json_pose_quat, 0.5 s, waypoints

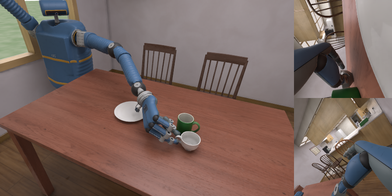R 654 -1 1014, 4 97 -25, 99 -1 11, 154, tips 26 -17 196, 37 167 199, 7 168 200, -22 168 194. L 581 1277 800, -3 91 -41, -98 -10 -14, 15, tips 27 -46 198, 29 -103 200, 10 -71 120, -18 -65 106. Camera 1147 1369 1360, -78 -33 -54, -41 91 3
{"right": {"position": [0.654, -0.001, 1.014], "rotation": [0.401, -0.537, -0.578, -0.465], "gripper": 0.154, "thumb": [0.026, -0.017, 0.196], "index": [0.037, 0.167, 0.199], "middle": [0.007, 0.168, 0.200], "ring": [-0.022, 0.168, 0.194]}, "left": {"position": [0.581, 1.277, 0.800], "rotation": [0.406, -0.650, 0.533, 0.359], "gripper": 0.015, "thumb": [0.027, -0.046, 0.198], "index": [0.029, -0.103, 0.200], "middle": [0.010, -0.071, 0.120], "ring": [-0.018, -0.065, 0.106]}}

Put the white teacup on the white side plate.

{"right": {"rotation": [0.402, -0.536, -0.578, -0.466]}, "left": {"position": [0.582, 1.287, 0.796], "rotation": [0.410, -0.651, 0.528, 0.359], "index": [0.028, -0.104, 0.200], "middle": [0.010, -0.070, 0.120], "ring": [-0.019, -0.065, 0.106]}}
